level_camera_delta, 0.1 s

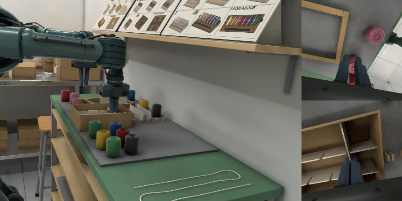R -126 318 1105, 0 100 0, 89 0 46, 1. L -297 243 1316, -1 100 0, -80 -1 -60, 13. Base. Camera 369, 2 22 97, 100 -9 0

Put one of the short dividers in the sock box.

R500500500500500500514 L500500500
